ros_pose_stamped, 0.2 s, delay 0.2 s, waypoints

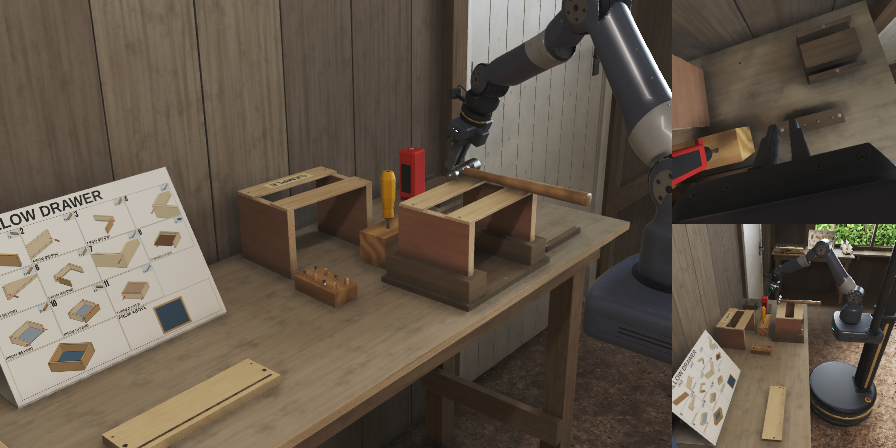R 661 -160 154, 42 0 -91, 1 -100 0, 17. Base. Camera -401 1343 714, 65 -67 -36, -73 -68 -3
pose: {position: {x: 0.6611, y: -0.1601, z: 0.1537}, orientation: {x: -0.977, y: -0.005, z: -0.213, w: 0.000}}
gripper: {position: 0.0172}
base: {forward: 0.0000, left: 0.0000, turn_left: 0.000}

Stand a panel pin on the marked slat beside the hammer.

pose: {position: {x: 0.6606, y: -0.1595, z: 0.1071}, orientation: {x: -0.977, y: -0.005, z: -0.215, w: 0.000}}
base: {forward: 0.0000, left: 0.0003, turn_left: 0.000}
